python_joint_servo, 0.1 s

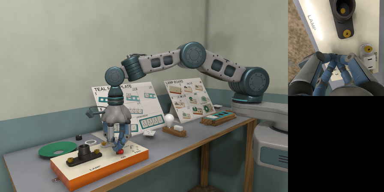R joints 7 -53 60 51 0 69 118, 588 356 75, 0 0 -100, 32 -95 0, 7, tips 0 -13 159, 7 0 157, 0 13 159, -8 0 157. Torso joints 592. Base. Camera 66 861 374, 60 -78 -15, -79 -61 -2
arm.servo_j([0.127, -0.928, 1.044, 0.892, -0.006, 1.206, 2.057])
arm.gripper.move(0.007)
arm.move_thumb(0.000, -0.013, 0.159)
arm.move_index(0.007, 0.000, 0.157)
arm.move_middle(0.000, 0.013, 0.159)
arm.move_ring(-0.008, 0.000, 0.157)
torso.move(0.592)
base.move(0.000, 0.000, 0.000)

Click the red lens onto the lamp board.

arm.servo_j([0.123, -0.922, 1.069, 0.891, -0.003, 1.184, 2.053])
arm.gripper.move(0.000)
arm.move_thumb(0.000, -0.008, 0.156)
arm.move_index(0.003, 0.000, 0.154)
arm.move_middle(0.000, 0.006, 0.155)
arm.move_ring(-0.003, 0.000, 0.155)
torso.move(0.591)
